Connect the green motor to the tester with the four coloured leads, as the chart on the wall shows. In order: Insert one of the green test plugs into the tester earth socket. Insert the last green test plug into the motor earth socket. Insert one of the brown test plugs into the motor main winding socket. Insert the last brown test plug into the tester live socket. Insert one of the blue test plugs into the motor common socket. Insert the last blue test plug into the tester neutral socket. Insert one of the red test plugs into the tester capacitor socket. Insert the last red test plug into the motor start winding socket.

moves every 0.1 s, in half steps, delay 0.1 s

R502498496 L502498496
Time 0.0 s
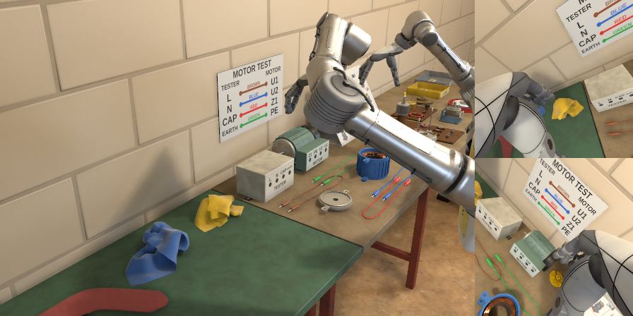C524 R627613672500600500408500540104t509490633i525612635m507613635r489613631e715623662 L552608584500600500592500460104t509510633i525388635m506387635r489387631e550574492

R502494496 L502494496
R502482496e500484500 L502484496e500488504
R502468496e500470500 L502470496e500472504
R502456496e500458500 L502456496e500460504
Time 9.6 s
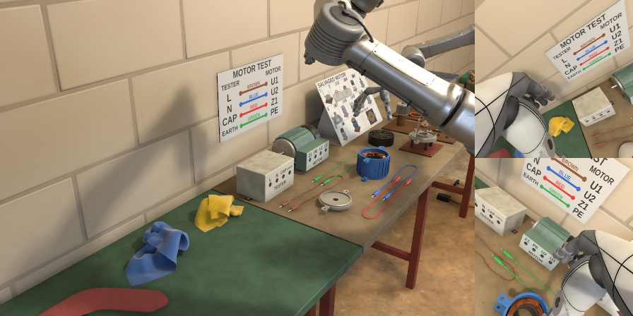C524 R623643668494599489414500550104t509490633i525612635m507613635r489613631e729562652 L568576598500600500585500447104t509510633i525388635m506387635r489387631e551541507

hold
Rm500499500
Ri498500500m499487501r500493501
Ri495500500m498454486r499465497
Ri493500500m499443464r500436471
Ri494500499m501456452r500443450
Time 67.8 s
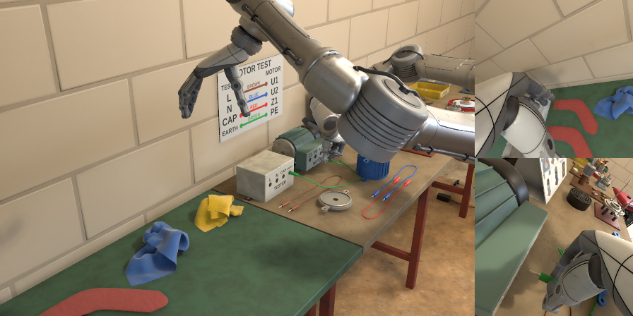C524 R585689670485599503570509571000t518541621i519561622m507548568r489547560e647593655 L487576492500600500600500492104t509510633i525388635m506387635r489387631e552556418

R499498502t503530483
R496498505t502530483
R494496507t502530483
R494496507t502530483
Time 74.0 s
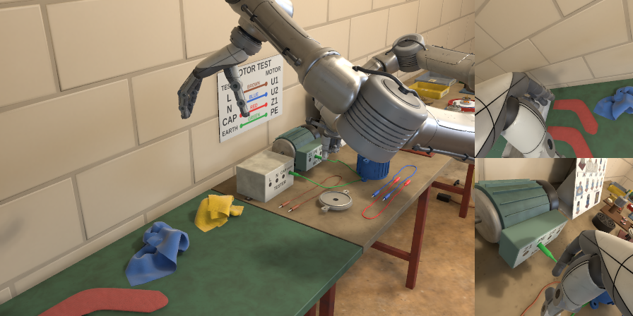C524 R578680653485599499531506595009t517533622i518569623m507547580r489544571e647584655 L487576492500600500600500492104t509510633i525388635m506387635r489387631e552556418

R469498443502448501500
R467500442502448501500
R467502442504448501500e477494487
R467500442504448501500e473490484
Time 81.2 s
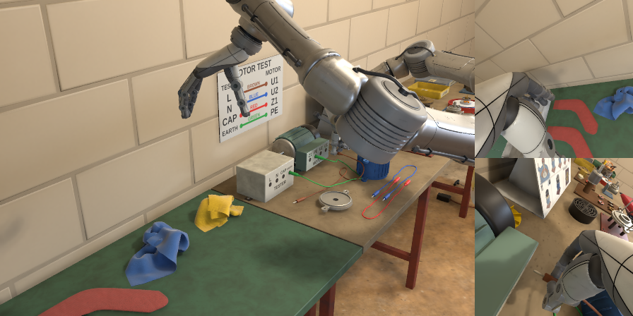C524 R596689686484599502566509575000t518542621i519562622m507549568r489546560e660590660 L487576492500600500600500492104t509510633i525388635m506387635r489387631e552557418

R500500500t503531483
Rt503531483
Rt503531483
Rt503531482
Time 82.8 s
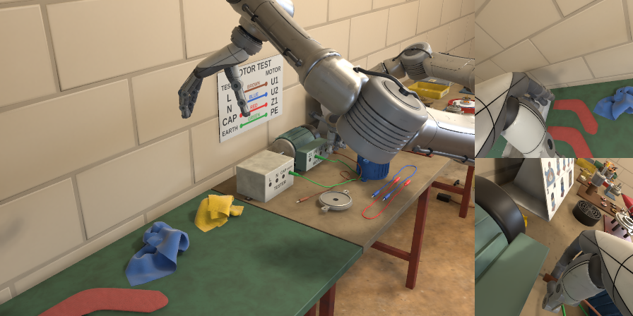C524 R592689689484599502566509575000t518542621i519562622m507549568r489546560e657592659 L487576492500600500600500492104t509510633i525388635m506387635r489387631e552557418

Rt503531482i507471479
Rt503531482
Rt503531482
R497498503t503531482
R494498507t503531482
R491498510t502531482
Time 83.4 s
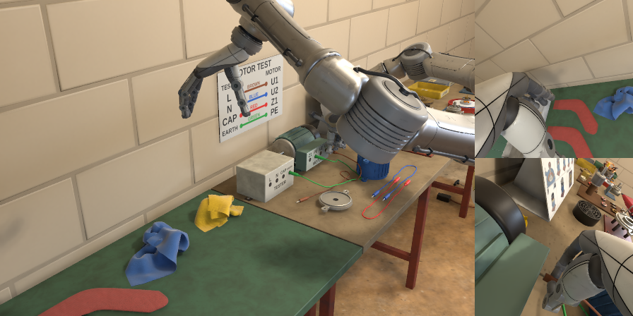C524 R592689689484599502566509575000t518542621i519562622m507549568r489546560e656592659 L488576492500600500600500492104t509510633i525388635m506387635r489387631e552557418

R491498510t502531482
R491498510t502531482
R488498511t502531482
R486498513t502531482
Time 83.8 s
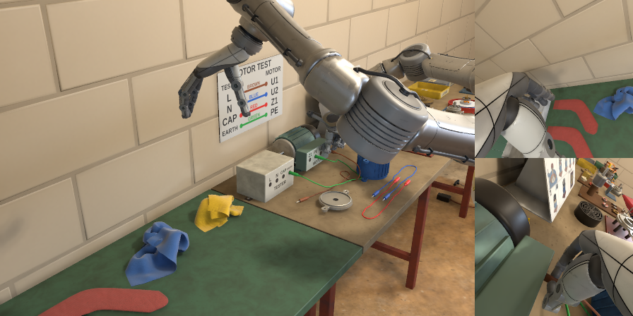C524 R591689691484599502566509575000t518542621i519562622m507549568r489546560e655593658 L488576492500600500600500492104t509510633i525388635m506387635r489387631e552557418

R485498514t504531482i507471480
R488500511t504531482
Rt504531483
R494500505t504531482
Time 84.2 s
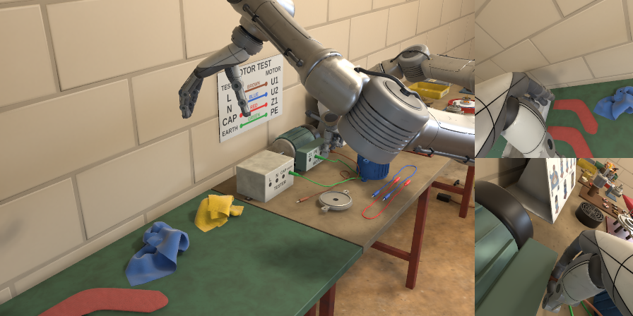C524 R590689691484599502566509575000t518542621i519562622m507549568r489546560e654594658 L488576492500600500600500492104t509510633i525388635m506387635r489387631e552557419

R499500504t504531482
R502500501t504531482
R502500499t504531482
R502500499t504531482
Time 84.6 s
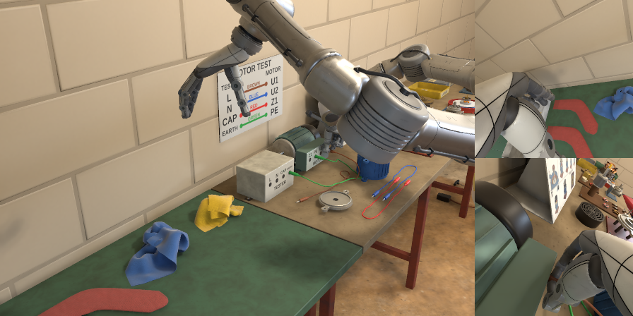C524 R590689691484599503566509575000t518542621i519562622m507549568r489546560e654593658 L487576492500600500600500492104t509510633i525388635m506387635r489387631e552557419

Rt504531482
Rt504531482
Rt504531482
Rt503524488i505477486
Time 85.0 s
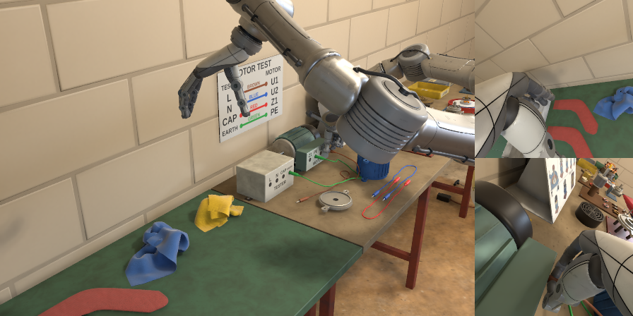C524 R590689691484599503566509575000t518542621i519562622m507549568r489546560e654593658 L487576492500600500600500492104t509510633i525388635m506387635r489387631e552557418

Rt501509497i502491496
Rt500499500i500500501
Ri500501500
hold
Rt500500499i500500499
Rt500498500i500502500
Rt499496500i499503500
Ri499503500
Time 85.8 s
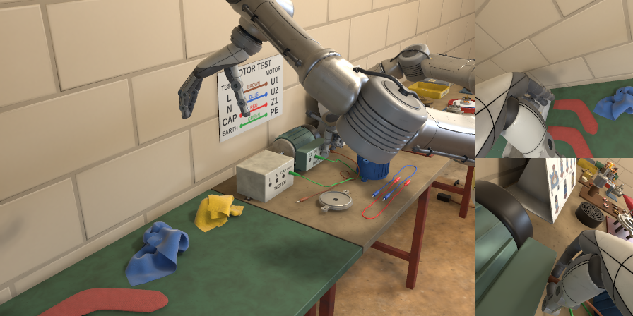C524 R590689691484599503566509575002t518539621i519566623m507549568r489546560e654593658 L487576492500600500600500492104t509510633i525388635m506387635r489387631e552557418

Rt499497500m500499502r500499502
R502494499t500497501m500499506r500499506
R505482497i500500501m500500506r500497507
R510468493t500498501i500500501m500500507r500498507
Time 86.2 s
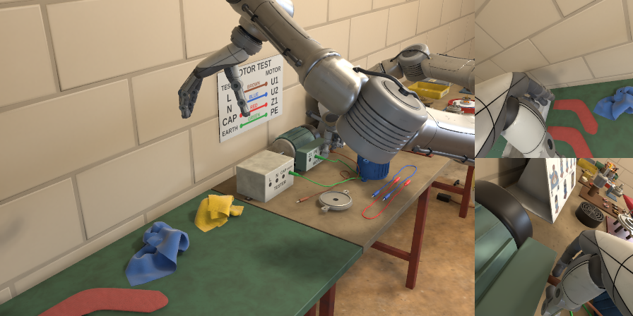C524 R590689691484599503566509575007t517535622i518568623m507547572r489545564e655593658 L487576492500600500600500492104t509510633i525388635m506387635r489387631e552557418

R528458477500498500500m500500506r500499505
R540456455500494500500t500499500m500500502
R521468435502476501500m500500502r500500502
R491486422502458499500m500500502
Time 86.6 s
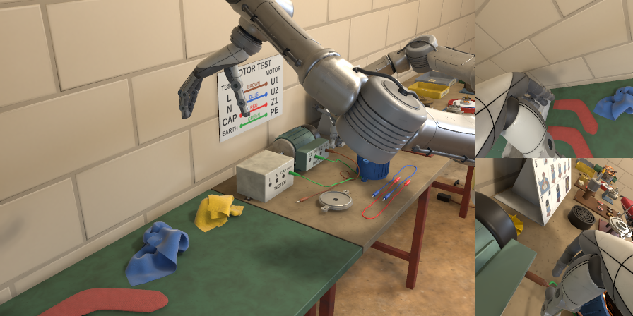C524 R595681685483599503563508578009t517533622i518568624m507547577r489543570e661586660 L487576492500600500600500492104t509510633i525388635m506387635r489387631e552557418

R469498420503450497500
R459502421503448497500
R457502425502446499500m500500501
R459500426502446499500
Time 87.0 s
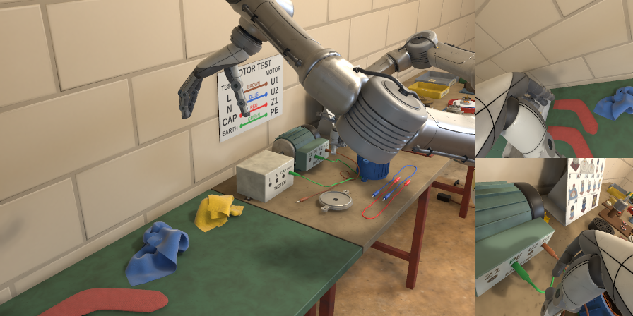C524 R588680668485599500530505595009t517533622i518568624m507547579r489543571e660582660 L487576492500600500600500492104t509510633i525388635m506387635r489387631e552557418

R461500426504448499500
R459500426504448501500e465492485
R457502425502446501500e465494485
R457504425502446499500
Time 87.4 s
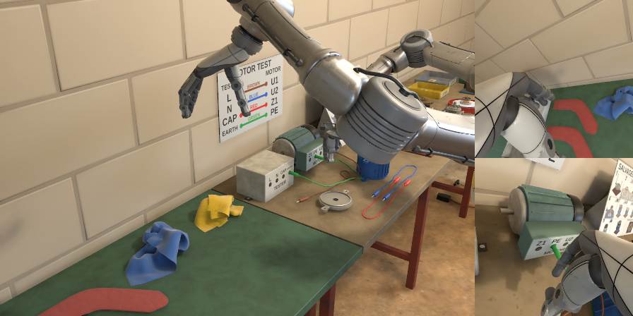C524 R579681652486599497491502600009t517533622i518568624m507547580r489543571e654581657 L488576492500600500600500492104t509510633i525388635m506387635r489387631e552557418

R456514423504448499500
R457526421504450501500
R457538425502458501500
R465546435500468500500
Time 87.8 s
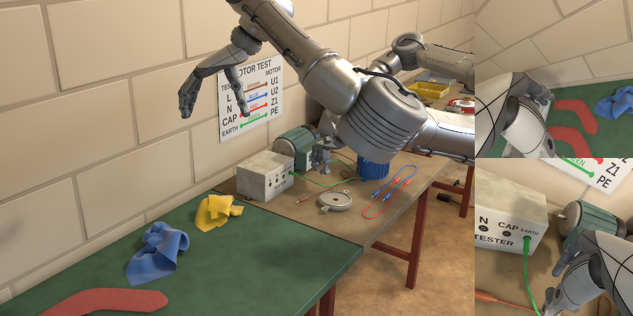C524 R569685635489599495454500589009t517533622i518568624m507547580r489543571e646582654 L487576492500600500600500492104t509510633i525388635m506387635r489387631e552557418

R476542453499480502500
R486532471499490502500
R496516486499496502500
R501504496i499500500
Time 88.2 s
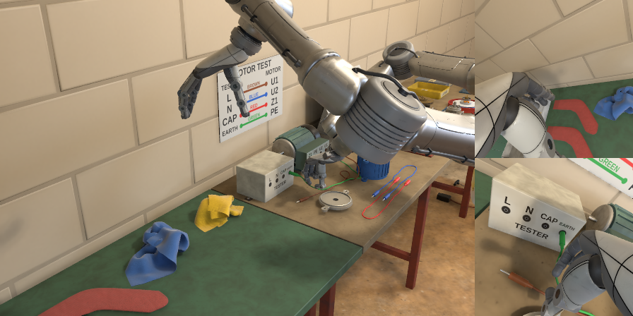C524 R564693626490599494443500582009t517533622i518569624m507547580r489543571e638589650 L487576492500600500600500492104t509510633i525388635m506387635r489387631e552557418

hold
hold
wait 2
Ri500500499
R501500502
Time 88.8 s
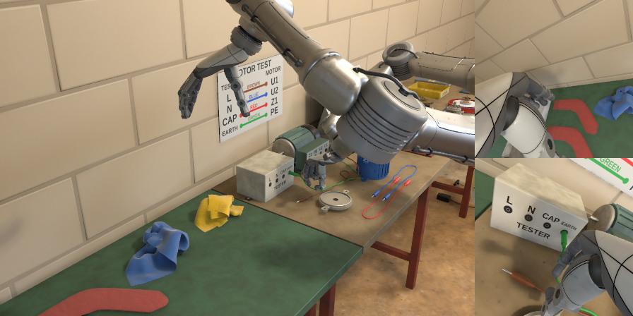C524 R564694626489599494443499582009t517533622i518569624m507547580r489543571e638589650 L487576492500600500600500492104t509510633i525388635m506387635r489387631e552557418

hold
R502498501
Ri500500501
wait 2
R490506491
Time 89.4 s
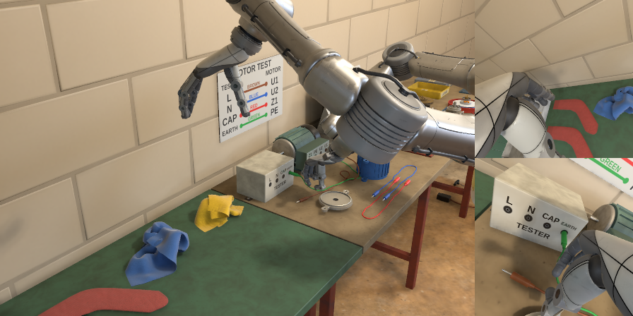C524 R563694626489599494443499582009t517533622i518569624m507547580r489543571e638590650 L487576492500600500600500492104t509510633i525388635m506387635r489387631e552557418

R477516481i500501500
R463528470498500499500
R458536467
R470536475500500500500
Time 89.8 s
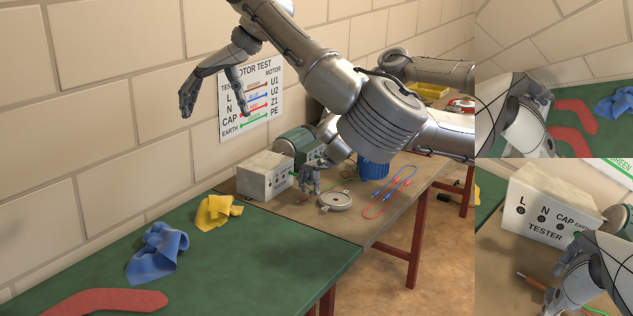C524 R557698621490599493443500582009t517533622i518569624m507547580r489543571e633593646 L487576492500600500600500492104t509510633i525388635m506387635r489387631e552557418

R489528488i500499500
R502516499
hold
hold
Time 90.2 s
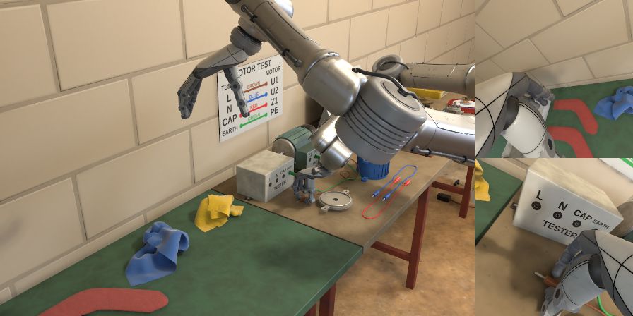C524 R554703619490599493443500582009t517533622i518569623m507547580r489543571e629598643 L487576492500600500600500492104t509510633i525388635m506387635r489387631e552557418

Rt500501500i500499500
Rt501505500i500496500
hold
Rt501504500i500496501
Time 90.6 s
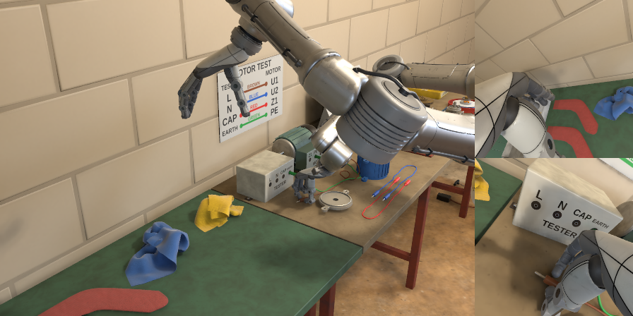C524 R554703619490599493443500582005t517536622i518566623m507547580r489543571e629599643 L487576492500600500600500492104t509510633i525388635m506387635r489387631e552557418

Rt500504500i500496501
Rt501504501
Rt500505498i501495498
Rt502519492i504481490m500500497r500501497
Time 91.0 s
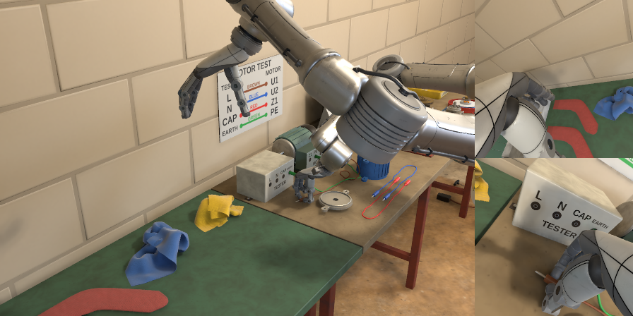C524 R554703619490599493443500582000t518539623i519564624m507547580r489543571e629599643 L487576492500600500600500492104t509510633i525388635m506387635r489387631e552557418

Rt504531483i507471480r500500497
Rt504534481i507469478m500500496r500500497
Rt504533482m500500497r500500497
Rt504532482m500500497r500500497
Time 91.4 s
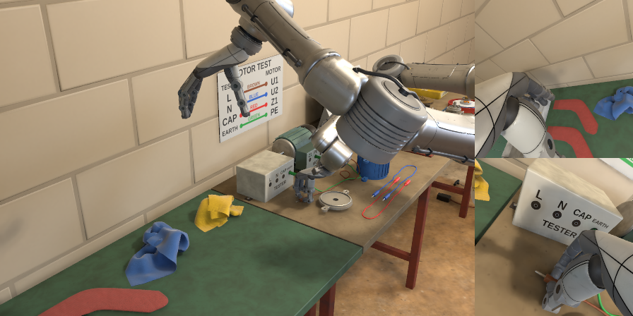C524 R554703619490599493443500582000t518542621i519562623m507547576r489544568e629599643 L487576492500600500600500492104t509510633i525388635m506387635r489387631e552557418

Rt504532482m500500497r500500497
Rt504532481m500500497r500501497
Rt504532481m500500497r500501497
R502498501t504532481m500500497r500501497
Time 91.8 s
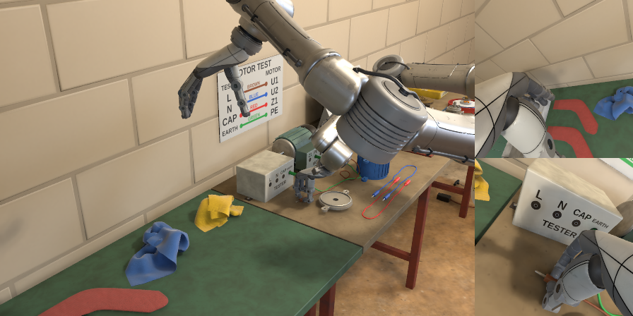C524 R554703619490599493443500582000t518542621i519562623m507547572r489544564e629599643 L487576492500600500600500492104t509510633i525388635m506387635r489387631e552557418

R502488501t504532482m500500497
R502472501t504532482m500501497r500501498
R501446498500504500500t504532481
R499426496500510500500t504532481r500501499
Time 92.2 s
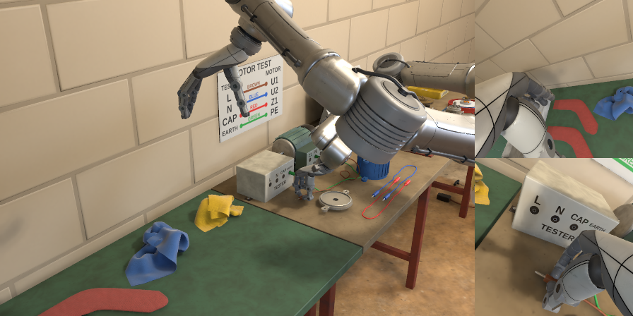C524 R554701619490599493443500582000t518542622i519562623m507548569r489545561e629597643 L487576492500600500600500492104t509510633i525388635m506387635r489387631e552557418

R494420492498524499500t504532481
R487428488496536499500t504532481
R484456485496546501500t504532481
R482482484496552501500t504532481
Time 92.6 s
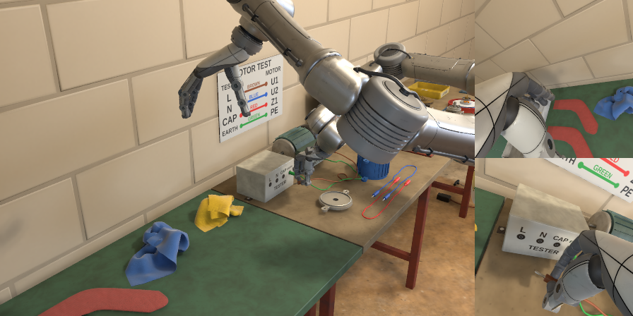C524 R552684617488599493461501592000t518542622i519562623m507548568r489546560e628588642 L488576492500600500600500492104t509510633i525388635m506387635r489387631e552557418

R481496486494554500500t504532481
R484500485494554500500t504532481
R486500485494552500500t504532481
R486500485494552500500t504532481
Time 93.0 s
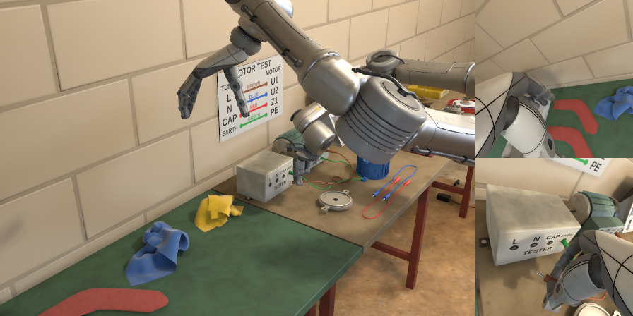C524 R547683614485599494500506600000t518542622i519562623m507548568r489546560e620592635 L487576492500600500600500492104t509510633i525388635m506387635r489387631e552557418

R484500485494554500500t504532481
R484500485496554501500t504532481
R483500487496552501500t504532481
R481502488493550504500t504532481
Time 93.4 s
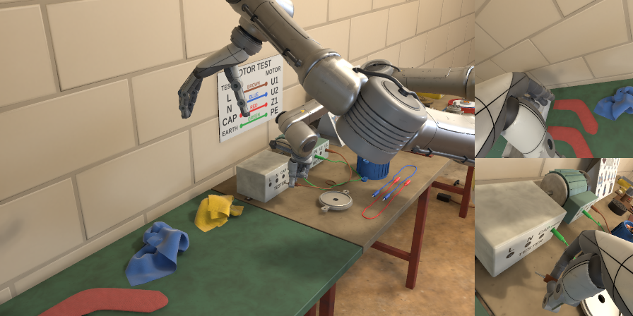C524 R543684610483599496539510592000t518542622i519562623m507548568r489546560e613598626 L487576492500600500600500492104t509510633i525388635m506387635r489387631e552557418

R477516501485544508500t504532481
R472528517482534513500t504532481
R472524525484518512500t504532481
R476512526491506510500t504532481
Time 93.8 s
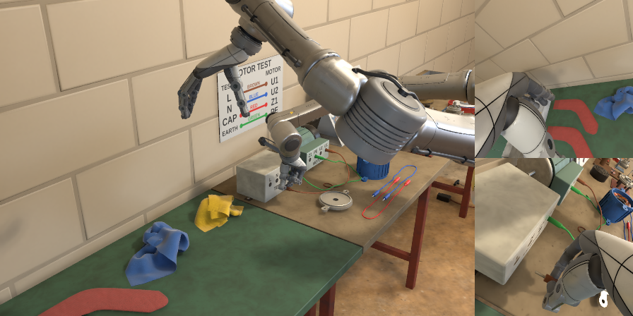C524 R537688611476597492563522575000t518542622i519562623m507548568r489546560e610604621 L487576492500600500600500492104t509510633i525388635m506387635r489387631e552557418

R487502515t504532481
R499500504t504532481
R502498501t504532481
Rt504532481
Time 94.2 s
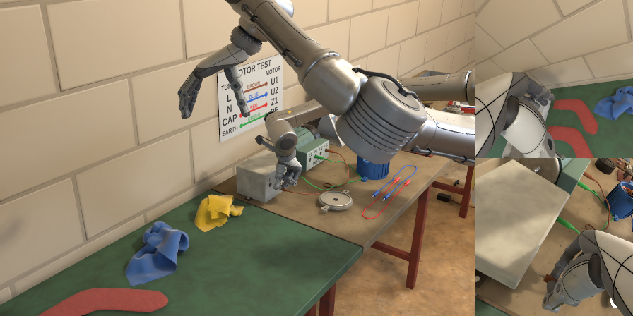C524 R534689614473596489563526574000t518542622i519562623m507548568r489546560e610606620 L487576492500600500600500492104t509510633i525388635m506387635r489387631e552557418

Rt504532481
Rt504532481
Rt504532481
Rt504532481
Rt504532481
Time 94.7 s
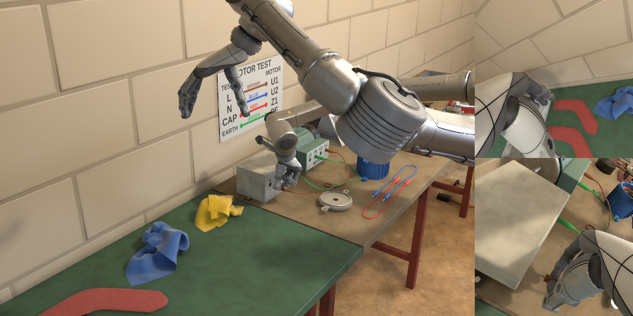C524 R534689614473596489562526574000t518542622i519562623m507548568r489546560e610606620 L487576492500600500600500492104t509510633i525388635m506387635r489387631e552557418

Rt504532481
R501498502499502502500t504532481
R498498506501504502500t504532481
R496498507501504502500t504532481
R496496507501502502500t504532481
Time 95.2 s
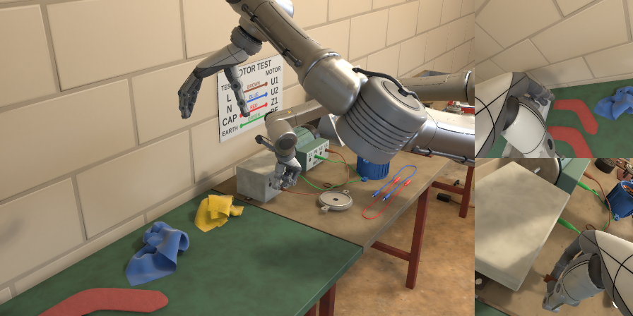C524 R533689615472596490563526573000t518542622i519562623m507548568r489546560e610606620 L487576492500600500600500492104t509510633i525388635m506387635r489387631e552557418

R495496509t504532481
R495498509t504532481
R496498507t504532481
R496498507t504532481
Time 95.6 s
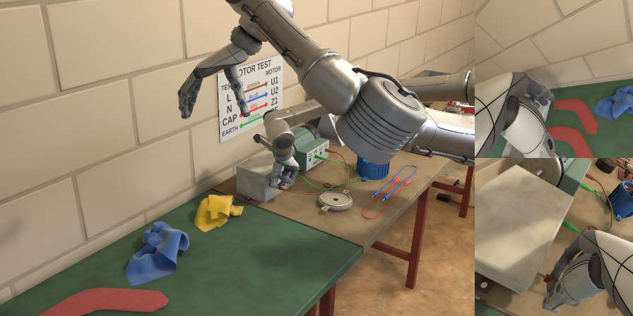C524 R531689616471595491564526573000t518542622i519562623m507548568r489546560e609606619 L487576492500600500600500492104t509510633i525388635m506387635r489387631e552557418

Rt504532481
R501496502t504532481
Rt504532481
Rt504532481
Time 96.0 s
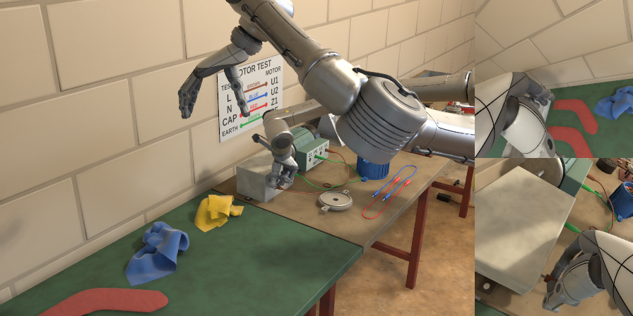C524 R530689617471595491564526573000t518542622i519562623m507548568r489546560e608606618 L487576492500600500600500492104t509510633i525388635m506387635r489387631e552557418

R501498502t504532481
R499498504t504532481
R496498507t504532481
R493498508t504532481
R493498508t504532481
